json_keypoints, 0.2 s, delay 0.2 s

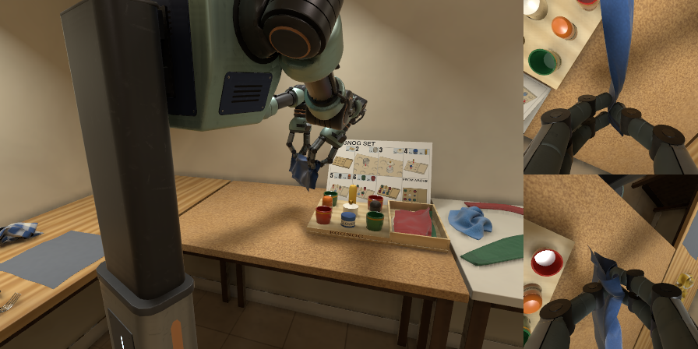R 542 32 247, -44 33 -84, -68 49 55, 0, tips 0 -5 146, 12 7 148, -12 9 148. L 648 182 247, -9 5 -100, -82 57 10, 0, tips 0 8 147, 12 -7 148, -12 -6 148. Base. Camera -330 -520 510, 71 65 -28, 67 -74 -2
{"right": {"points": [594.4, -7.9, 347.9, 548.9, 27.0, 242.0, 535.3, 36.8, 253.0], "thumb": [0.0, -5.3, 146.4], "index": [11.5, 7.1, 147.8], "middle": [-11.5, 8.6, 148.0]}, "left": {"points": [658.3, 176.7, 366.2, 639.7, 188.0, 247.8, 656.0, 176.6, 245.8], "thumb": [0.0, 8.0, 146.7], "index": [11.5, -6.7, 148.0], "middle": [-11.5, -6.5, 147.8]}, "base": [0.0, 0.0, 0.000]}

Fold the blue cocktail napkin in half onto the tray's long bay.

{"right": {"points": [594.2, -10.5, 347.9, 548.7, 24.4, 242.0, 534.9, 34.5, 253.2], "thumb": [0.0, 5.4, 141.6], "index": [11.5, -1.4, 144.2], "middle": [-11.5, -2.0, 143.9]}, "left": {"points": [658.1, 174.1, 366.8, 639.5, 185.6, 248.4, 655.8, 174.2, 246.5], "thumb": [0.0, -4.6, 141.1], "index": [11.5, 4.1, 143.2], "middle": [-11.5, 3.7, 143.3]}, "base": [0.1, -0.4, 0.000]}
